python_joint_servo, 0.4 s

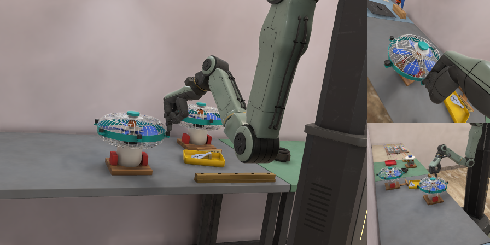R joints 28 1 125 19 -91 -15, 514 -125 177, 4 11 -99, 100 -8 3, 0, tips 27 52 97, 24 54 148, 7 52 90, -14 48 80. Torso joints 722. Base. Camera -369 885 466, 62 -76 -20, -75 -65 12
arm.servo_j([0.487, 0.017, 2.176, 0.338, -1.588, -0.263])
arm.gripper.move(0.000)
arm.move_thumb(0.027, 0.052, 0.097)
arm.move_index(0.024, 0.054, 0.148)
arm.move_middle(0.007, 0.052, 0.090)
arm.move_ring(-0.014, 0.048, 0.080)
torso.move(0.722)
base.move(0.000, 0.000, 0.000)

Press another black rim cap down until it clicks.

arm.servo_j([0.468, 0.049, 2.221, 0.314, -1.683, -0.227])
arm.move_thumb(0.027, 0.053, 0.096)
arm.move_index(0.023, 0.063, 0.150)
torso.move(0.721)
